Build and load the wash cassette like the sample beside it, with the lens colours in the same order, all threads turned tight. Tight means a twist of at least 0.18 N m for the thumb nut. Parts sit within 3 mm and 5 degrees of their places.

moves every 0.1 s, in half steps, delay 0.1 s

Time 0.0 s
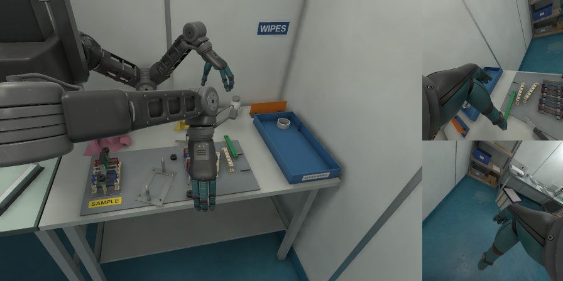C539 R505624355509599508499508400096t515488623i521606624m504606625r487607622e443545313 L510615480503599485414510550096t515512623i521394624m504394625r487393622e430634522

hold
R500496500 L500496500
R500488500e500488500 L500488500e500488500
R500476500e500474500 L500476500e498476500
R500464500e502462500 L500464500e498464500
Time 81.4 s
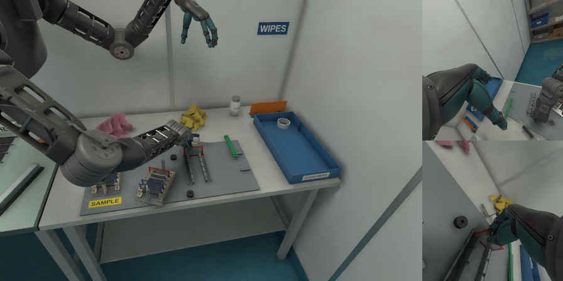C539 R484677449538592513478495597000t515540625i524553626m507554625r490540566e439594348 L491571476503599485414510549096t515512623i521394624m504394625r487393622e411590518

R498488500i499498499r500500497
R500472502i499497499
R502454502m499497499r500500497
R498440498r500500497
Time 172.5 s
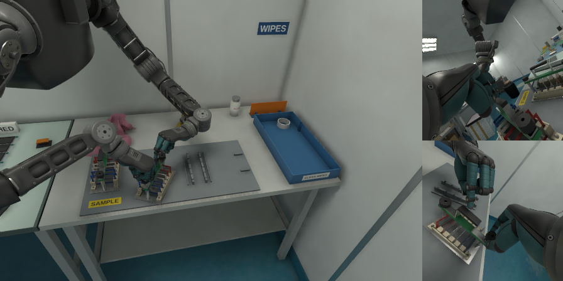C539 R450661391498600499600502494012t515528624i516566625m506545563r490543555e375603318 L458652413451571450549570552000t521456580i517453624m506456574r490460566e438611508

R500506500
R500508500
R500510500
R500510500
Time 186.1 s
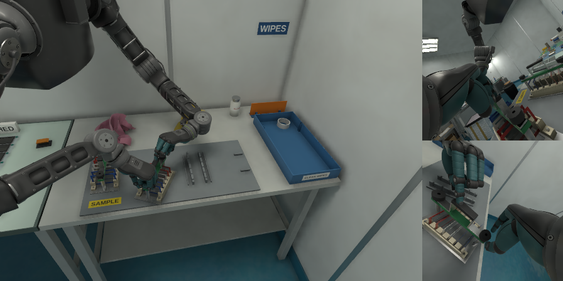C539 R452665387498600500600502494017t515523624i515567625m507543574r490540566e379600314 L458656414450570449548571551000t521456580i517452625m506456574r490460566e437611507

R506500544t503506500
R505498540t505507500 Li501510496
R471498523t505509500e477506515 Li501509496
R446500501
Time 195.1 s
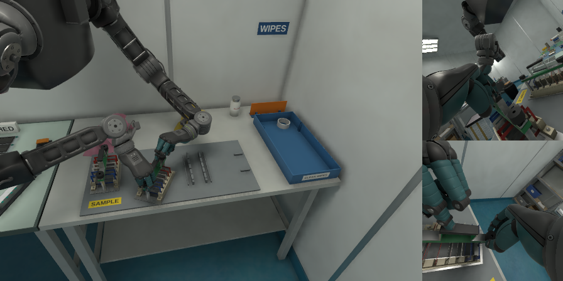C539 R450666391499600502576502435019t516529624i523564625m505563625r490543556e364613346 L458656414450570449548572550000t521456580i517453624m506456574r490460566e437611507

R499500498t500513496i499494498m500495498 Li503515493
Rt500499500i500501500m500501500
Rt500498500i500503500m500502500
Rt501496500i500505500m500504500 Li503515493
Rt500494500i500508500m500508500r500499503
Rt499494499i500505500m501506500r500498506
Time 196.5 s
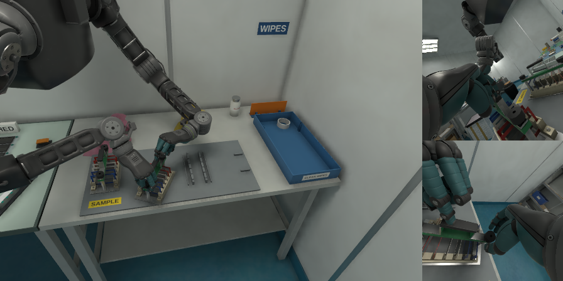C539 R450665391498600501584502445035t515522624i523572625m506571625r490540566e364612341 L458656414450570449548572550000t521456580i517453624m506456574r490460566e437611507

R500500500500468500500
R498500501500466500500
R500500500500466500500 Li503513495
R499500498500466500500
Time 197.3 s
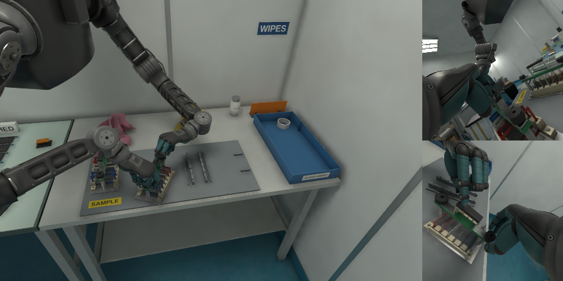C539 R450665390497600500600503492035t515522624i523572625m506571625r490540566e371604322 L458656414450570449548571551000t521456580i517452624m506456574r490460566e437611507

R498500501500472500500
R500500500500478500500e505486482
R500500500500486500500
R496502499500492500500
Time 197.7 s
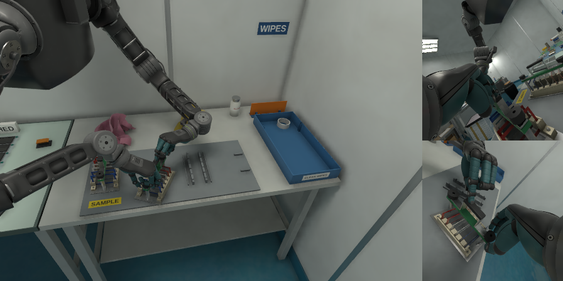C539 R450665390497600500599503511035t515522624i523572625m506571625r490540566e374600316 L458656414450570449548572551000t521456580i517452624m506456574r490460566e437611507

Re509494489
hold
hold
R501500504502498499500
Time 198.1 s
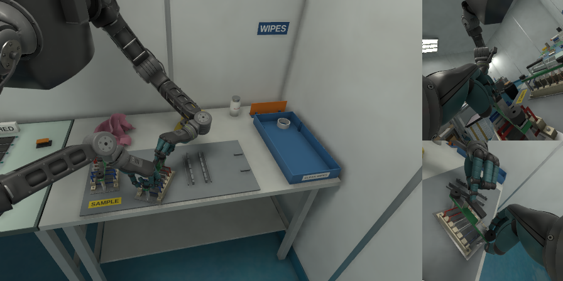C539 R449666390497600500599503513035t515522624i523572625m506571625r490540566e375599314 L458656414450570449548572550000t521456580i517452624m506456574r490460566e437611507

R502500508e513500494
R499500504500498500500 Li503513494
hold
R498500501
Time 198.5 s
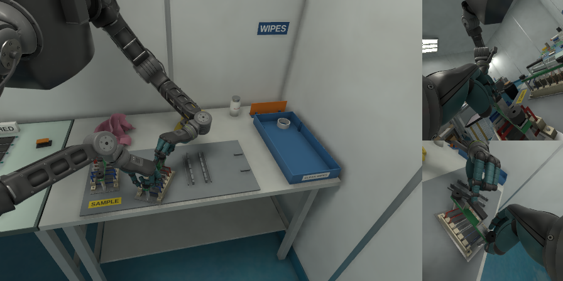C539 R450665391498600500599502514035t515522624i523572625m506571625r490540566e377599313 L458656414450570449548571551000t521456580i517452625m506456574r490460566e437611507

Li503514494
Rt500505500i500496500m500496500 Li503515493
hold
Ri500496500m500496500 Li503515494
Rt500504500i500496500m500496500 Li503516493
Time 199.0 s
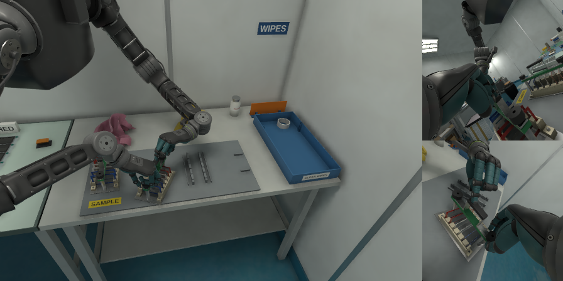C539 R450665391497600500599502514027t515526624i523569625m506568625r490540566e377599313 L458656414450570449548572550000t521456580i517452624m506456574r490460566e437611507

Rt500504500i500496500m500496500 Li503514494
Ri500496500m500501500
Rt500499500i500495500m500501500
Rt500505499i500498500m500497499
Rt501517495i499493498m500491497r500500498
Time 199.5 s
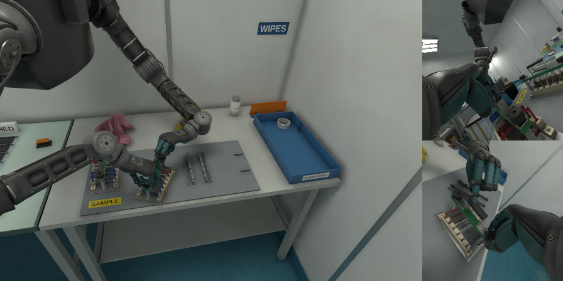C539 R450665391498600500599502514023t515527625i524564626m506567625r490540566e377599313 L458656414450570449548572551000t521456580i517452624m506456574r490460566e437611507

Rt501519494i499493497m500491497r500500497
R500500500500502500500t502520494i499491497m500491497
R500500500500512500500t502521493m499490496r500500497
R502500499500522500500i498491497r500500497
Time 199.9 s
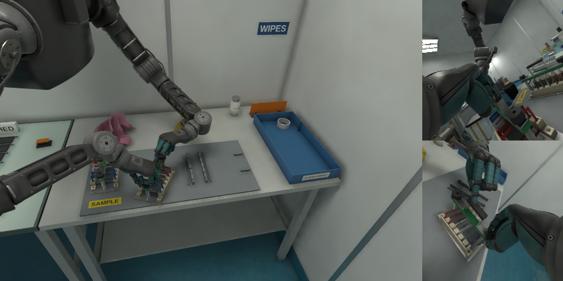C539 R450666391497600500599502513020t515530624i524563625m506565625r490540563e377599313 L458656414450570449548572550000t521456580i517453624m506456574r490460566e438611507

R502500499500526500500
R501500498500528500500r500500497 Li503513494
R499500498500526500500
R499500498500522500500t502522493i499490497r500501497
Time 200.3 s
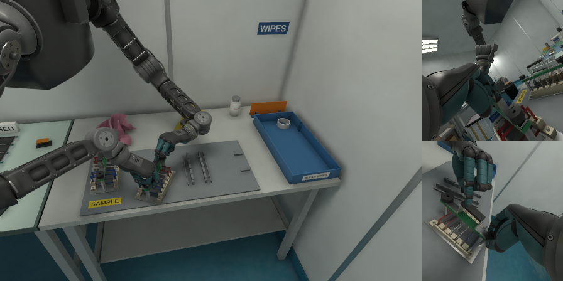C539 R450666391498600501600503493019t515530624i523563625m505565625r490540560e373603319 L458656414450570449548571551000t521456580i517452625m506456574r490460566e438611507

R499500498500520500500t502521493i499491497 Li503515494
R499500498500522500500r500501498 Li503514494
R499500498500522500500r500501499 Li503515493
R499500498500522500500 Li503514494
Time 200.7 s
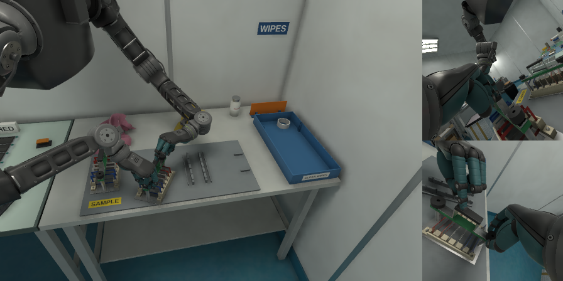C539 R450666391498600501597502477019t515530624i524563625m505565625r490542557e370606325 L458656414450570449548571551000t521456580i517452625m506456574r490460566e438611507

R499500498500520500500r500501499
R499500498500520500500t502523491i498489496m500489496r500501499 Li503515493
R499500496500522500500t502522493i498490497m500490497 Li503515494
R499500498500522500500
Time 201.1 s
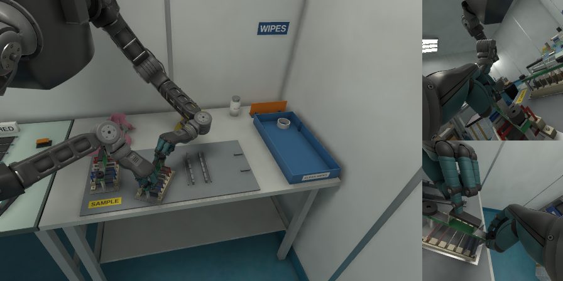C539 R450666391498600502593502462019t516530624i524563625m506565625r490543556e368608330 L458656414450570449548571551000t521456580i517452625m506456574r490460566e438611507

R499500498500522500500t502525491i498488496m500489496 Li503515493
R499500496500522500500t503528489i498487496m500487495
R499500496500520500500t503529488i498486495m500486494
R499500498501520502500 Li504516493
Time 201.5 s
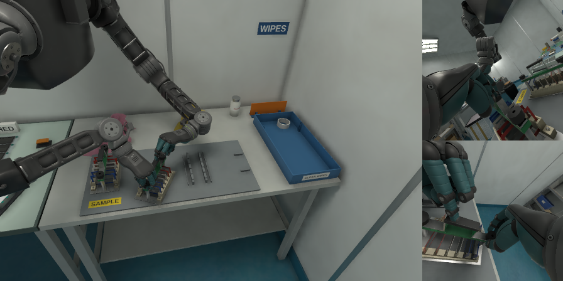C539 R450666391499600502585502448019t516530624i524563625m506565625r490543556e366611337 L458656414450570449548571551000t521456580i517452625m506456574r490460566e438611507

R499500496501522502500 Li503515494
R499500498500520500500
R499500498498512501500 Li503516493
hold
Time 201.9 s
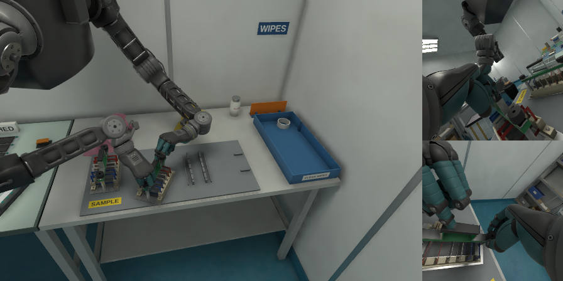C539 R450666391499600502577503436019t516530624i524563625m506565625r490543556e365613343 L458656414450570449548571551000t521456580i517452625m506456574r490460566e438611507

hold
R499500498
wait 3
Rt502525490i497488496m499489495 Li503515493
Rt501511497i499495498m500495498
Rt500499500i500501500m500501500
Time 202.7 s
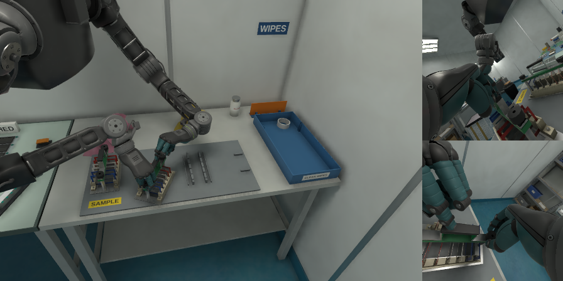C539 R450666391498600502576502435019t516530624i524563625m506565625r490543556e365613344 L458656414450570449548571551000t521456580i517452625m506456574r490460566e438611507

Rt500498500i501503500m500503500
Rt500496500i500505500m500505500 Li504516493
Rt499493500i500508500m500507500r500499504
Rt499493499i499505500m500504500r500499505
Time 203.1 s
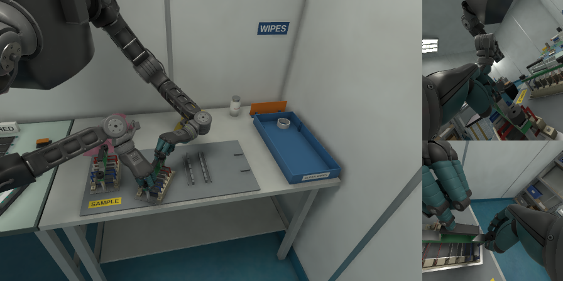C539 R450666391498600502576502435025t516526624i525566625m506568625r490543556e365613344 L458656414450570449548572550000t521456580i517452624m506456574r490460566e437611507

Rt499496500r500499505
Rt500499500r500499505 Li503515493
R498500501500496500500t500501500r500499505
R498500501500490500500r500499504
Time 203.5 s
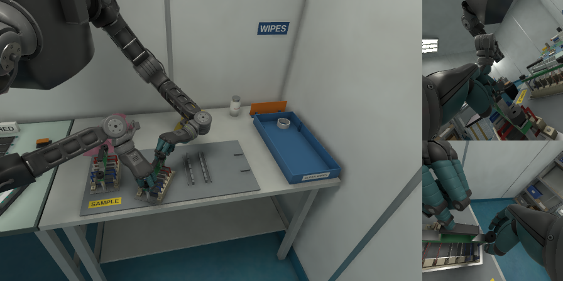C539 R450666391498600502576502435036t515520624i524571625m506572625r490541562e365613344 L458656414450570449548572550000t521456580i517453624m506456574r490460566e437611507

R498500501500484500500t500501500
R499500498500480500500 Li503515494
R499500498500474500500
R500500500500470500500
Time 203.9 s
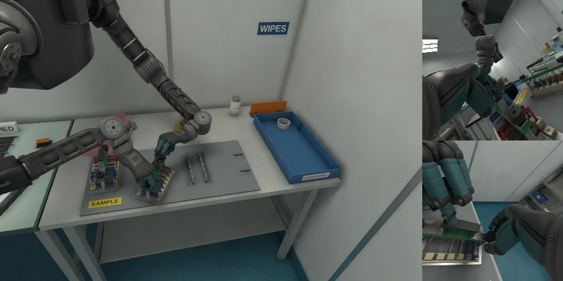C539 R450665391498600502583502444035t515521624i524571625m506572625r490540566e366612340 L458656414450570449548572551000t521456580i517452624m506456574r490460566e437611507

R498500501500468500500
R500500500500468500500
R500500500500466500500
R498500501500466500500
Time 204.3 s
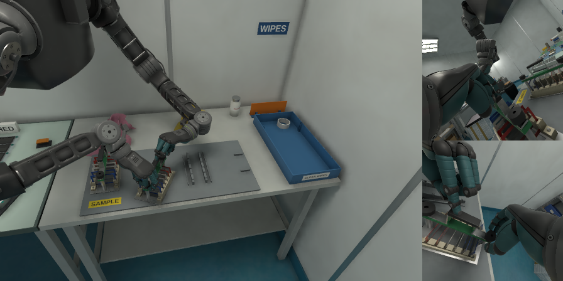C539 R450666391498600501594503465035t515522624i524571625m506572625r490540566e368608330 L458656414450570449548572551000t521456580i517453624m506456574r490460566e437611507

R498500501500468500500
R498500501500468500500
R500500500502468499500
R500500500502470499500
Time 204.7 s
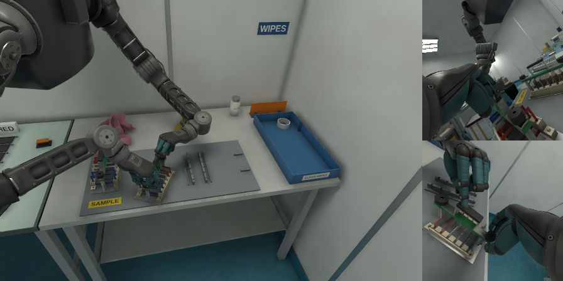C539 R449665391497600501599503489035t515522624i524571625m506572625r490540566e372604321 L458656414450570449548572551000t521456580i517453624m506456574r490460566e437611507

R498500501500474500500 Li503513494
R498500501500478500500
R500500500499484498500 Li502512495
R498502501499490498500
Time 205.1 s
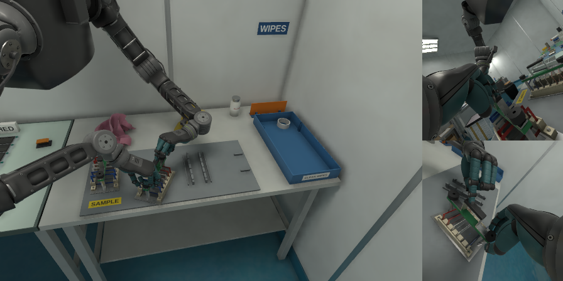C539 R449665391497600501600503510035t515522624i524571625m506572625r490540566e376599314 L458656414450570449548571551000t521456580i517452624m506456574r490460566e437611507

R498502501500494500500e510494491
Re510496493
R498500501
Li499512494
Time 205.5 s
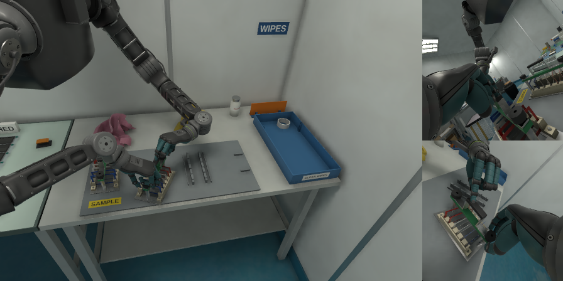C539 R450666390498600500599502515035t515522624i524571625m506572625r490540566e378598312 L458656414450570449548571551000t521456580i520453625m506456574r490460566e438611507

hold
Li498511495
Li498512494
Li497510495
